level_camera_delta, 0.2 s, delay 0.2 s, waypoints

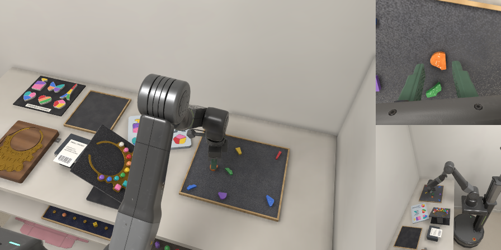R 81 1032 775, 0 100 0, 8 0 100, 38. Base. Camera 1084, -1 73 68, 100 2 0

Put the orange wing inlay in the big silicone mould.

R501518500 B500500500
